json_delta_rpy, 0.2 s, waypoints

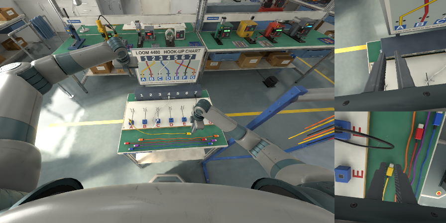R 487 -187 865, -1 0 -100, -100 -6 1, 19. L 780 236 1116, 47 4 -88, 7 -100 0, 19. Base. Head 0 54. Camera 129 0 1594, 58 0 -82, 0 -100 0

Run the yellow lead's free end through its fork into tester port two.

{"right": {"position": {"x": -4.8, "y": 12.6, "z": -21.1}, "rotation": {"roll": 0.0, "pitch": -0.5, "yaw": -4.4}}, "head": {"pan": -0.1, "tilt": 0.0}}
